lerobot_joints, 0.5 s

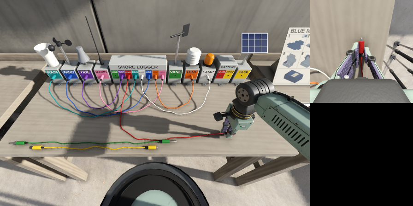R joints 107 100 -92 124 92 -84 107, 509 -311 35, 0 -11 -99, -100 1 0, 14. Torso joints 618. Base. Head 0 50. Camera 233 0 563, 64 0 -77, 0 -100 0
{"j1.pos": 107.1, "j2.pos": 100.5, "j3.pos": -92.0, "j4.pos": 123.8, "j5.pos": 91.6, "j6.pos": -84.4, "j7.pos": 107.0, "grip.pos": 11, "t1.pos": 618.4, "forward.pos": 0.0, "left.pos": 0.0, "turn_left.pos": 0.0, "pan.pos": -0.1, "tilt.pos": 50.4}

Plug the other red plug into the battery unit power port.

{"j1.pos": 103.6, "j2.pos": 102.9, "j3.pos": -85.3, "j4.pos": 117.3, "j5.pos": 97.4, "j6.pos": -87.6, "j7.pos": 84.7, "grip.pos": 0, "t1.pos": 618.0, "forward.pos": 0.0, "left.pos": 0.0, "turn_left.pos": 0.0, "pan.pos": -0.1, "tilt.pos": 50.4}
